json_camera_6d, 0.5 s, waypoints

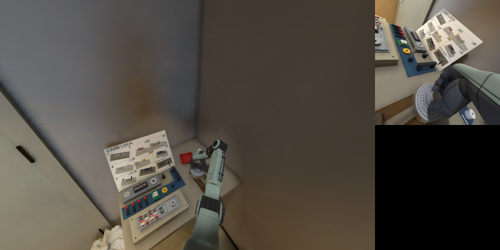R 75 303 901, 1 84 55, -91 -23 35, 23, tips 20 35 148, 31 77 149, 8 77 149, -13 52 67. Base. Camera 1711, 0 -84 -54
{"arm": {"position": [0.075, 0.303, 0.901], "rotation": [-0.418, 0.500, -0.758, -0.908, -0.225, 0.353], "gripper": 0.023, "thumb": [0.020, 0.035, 0.148], "index": [0.031, 0.077, 0.149], "middle": [0.008, 0.077, 0.149], "ring": [-0.013, 0.052, 0.067]}, "base": [0.000, 0.000, 0.000]}

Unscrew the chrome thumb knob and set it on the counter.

{"arm": {"position": [0.075, 0.303, 0.900], "rotation": [-0.220, 0.529, -0.819, -0.975, -0.116, 0.188], "gripper": 0.008, "thumb": [0.019, 0.043, 0.146], "index": [0.030, 0.073, 0.148], "middle": [0.008, 0.073, 0.148], "ring": [-0.013, 0.052, 0.067]}, "base": [0.000, 0.000, 0.000]}
